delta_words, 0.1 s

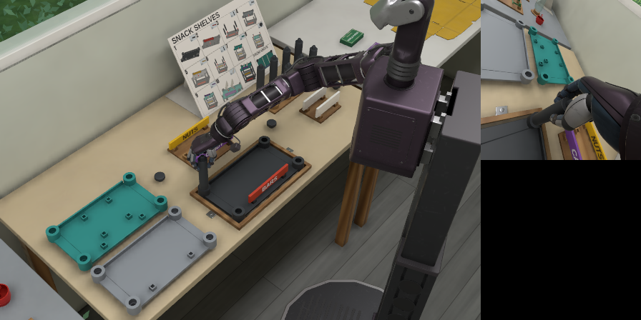R -99 1273 1234, -1 100 0, -100 -1 -5, 19, tips 12 23 104, 21 54 105, 5 56 105, -8 36 47, -18 35 42. Base. Camera 1405, 0 71 70, 100 -1 0

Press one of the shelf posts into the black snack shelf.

R right 1 up 2 tipright 1 close 15t504529488i498486495m500484494r500500500l500500500 B500500500
